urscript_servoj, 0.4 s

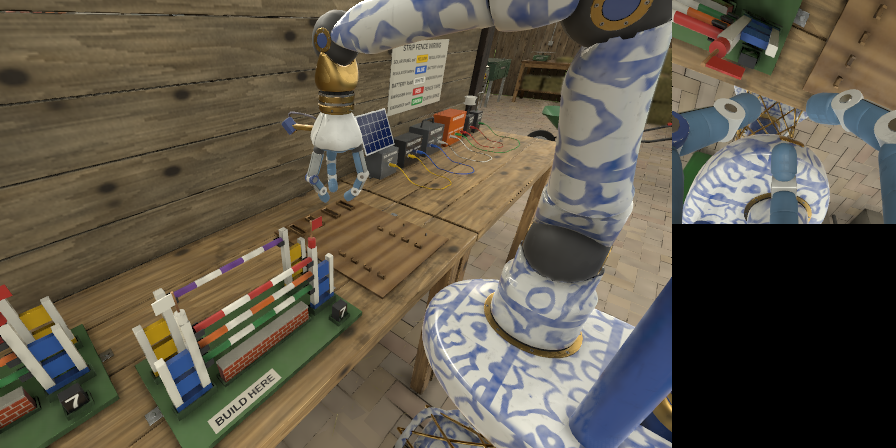R joints -89 16 -79 102 16 75 103, 420 144 1139, 2 0 -100, -11 -99 0, 34, tips 0 -25 147, 21 12 146, -21 12 147. Torso joints 554. Base. Camera 37 543 1407, 59 -61 -53, -72 -69 0
servoj([-1.5603, 0.2797, -1.3869, 1.7757, 0.2789, 1.3079, 1.7927])
rq_move(195)
set_thumb([0.000, -0.025, 0.147])
set_index([0.021, 0.012, 0.146])
set_middle([-0.021, 0.012, 0.147])
set_torso([0.554])
set_base([0.000, 0.000, 0.0000])

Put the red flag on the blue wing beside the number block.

servoj([-1.8745, 0.1493, -1.8335, 1.9046, 0.1418, 1.2668, 1.6787])
set_thumb([0.000, -0.024, 0.146])
set_middle([-0.022, 0.013, 0.147])
set_base([0.000, 0.000, 0.0001])
